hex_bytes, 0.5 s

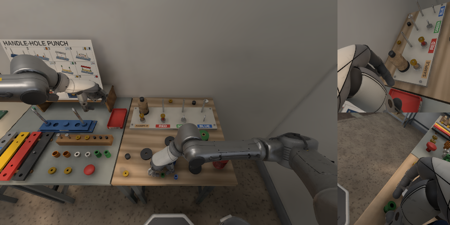R -26 630 208, 2 99 -14, -98 0 -17, 13, tips 16 30 122, 18 72 124, 7 47 80, -11 44 71. L -298 425 414, 0 100 0, -71 0 -71, 12, tips 16 -31 122, 18 -71 123, 7 -47 80, -11 -43 71. Base. Head 0 48. Camera 649, 0 74 67, 100 0 0

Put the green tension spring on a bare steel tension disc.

7F0804872800800800DFB800800800800800800800800800800800800800800800800800800E0F800800800800800800800800800800800800800800800800800
